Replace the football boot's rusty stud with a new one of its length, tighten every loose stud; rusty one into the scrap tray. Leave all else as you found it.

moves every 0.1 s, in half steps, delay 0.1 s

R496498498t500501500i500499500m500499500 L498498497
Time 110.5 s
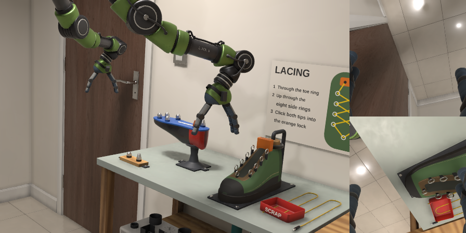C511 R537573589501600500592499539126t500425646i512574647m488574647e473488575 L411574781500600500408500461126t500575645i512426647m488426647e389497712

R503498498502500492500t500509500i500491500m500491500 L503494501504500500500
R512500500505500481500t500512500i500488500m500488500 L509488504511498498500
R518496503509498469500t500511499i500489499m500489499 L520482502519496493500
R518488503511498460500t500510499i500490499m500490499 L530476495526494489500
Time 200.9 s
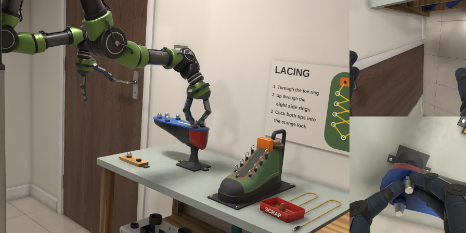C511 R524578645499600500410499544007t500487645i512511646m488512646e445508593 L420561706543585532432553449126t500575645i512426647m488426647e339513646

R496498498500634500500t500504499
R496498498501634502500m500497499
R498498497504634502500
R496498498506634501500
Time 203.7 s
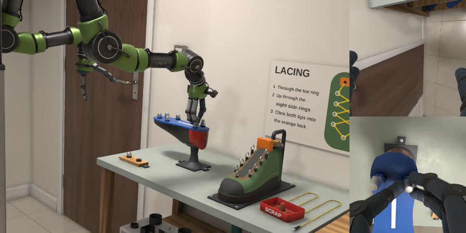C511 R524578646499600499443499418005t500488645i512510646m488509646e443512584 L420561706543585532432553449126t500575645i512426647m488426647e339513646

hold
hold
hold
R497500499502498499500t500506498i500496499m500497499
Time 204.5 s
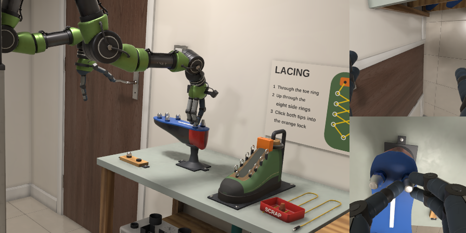C511 R524578646499600500447499415007t500486645i512510646m488510646e443512584 L420561706543585532432553449126t500575645i512426647m488426647e339513646

R497496499500404500500t500494499i500508500m500508500
R500494500502378499500t500494500i500509501
R498494501502368499500t500496501i500506501m500505501
R500496500503364501500t500499501i500502501m500503501
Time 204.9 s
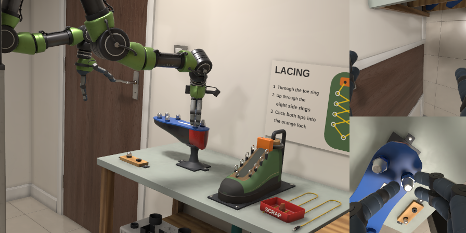C511 R523578646500600498503498400020t500480645i512518646m488517646e448509586 L420561706543585532432553449126t500575645i512426647m488426647e339513646

R498496501501362502500
R497496499500362500500
R497496499499364498500m500501500
R496498498498364497500
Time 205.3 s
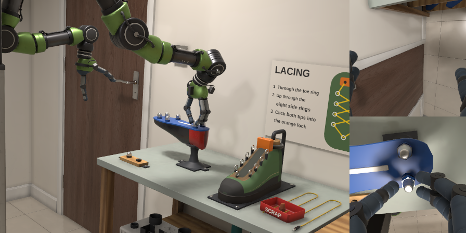C511 R524578646501600499577498437022t500479646i512519647m488519647e462501592 L420561706543585532432553449126t500575645i512426647m488426647e339513646

R496498498498364497500
R496498498498364497500
R496498498500364496500
R496498498501362497500
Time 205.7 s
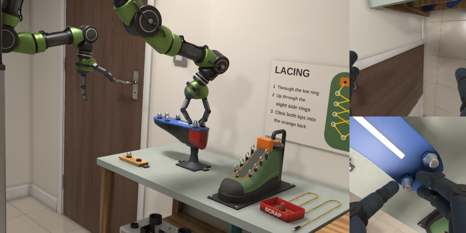C511 R524578645504600501599495516022t500480646i512519647m488519647e471490602 L420561706543585532432553449126t500575645i512426647m488426647e339513646

R496498498500362500500
R499496498497364502500
R498496497497364502500
R499496498494364501500
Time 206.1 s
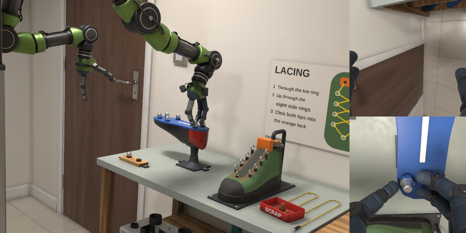C511 R524578645502600504553495584022t500480646i512519647m488519647e470487608 L420561706543585532432553449126t500575645i512426647m488426647e339513646

R498498497493364500500
R499496498494364499500
R498498497494362499500
R499498498496362498500
